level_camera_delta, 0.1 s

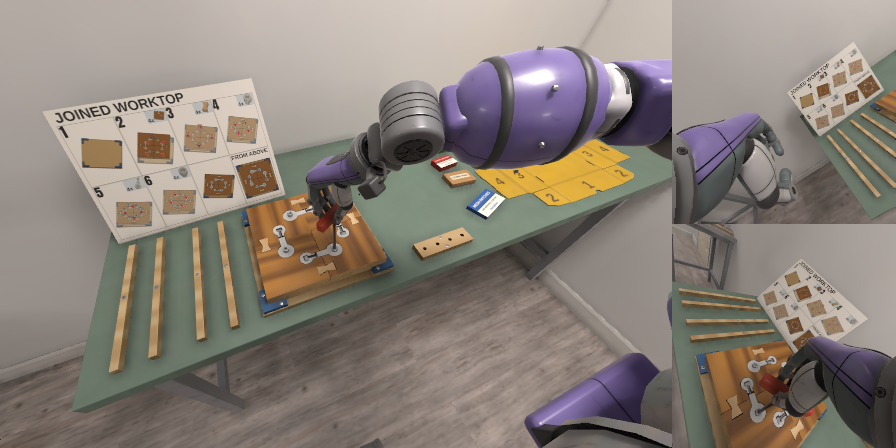R -10 342 319, 1 100 -1, -84 1 55, 12, tips 17 33 124, 23 59 126, 4 59 124, -13 59 121. L -495 97 77, 0 100 0, 38 0 -93, 12, tips 18 -28 106, 18 -66 108, 6 -43 74, -10 -40 65. Base. Head -22 49. Camera 505, 0 76 66, 100 0 0

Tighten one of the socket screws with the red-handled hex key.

R497501504501540500488t504540478i496474487m501490496r501494498 L500499500500500500501t500500501i500501500m500500499r500500499 B500500500 E501500
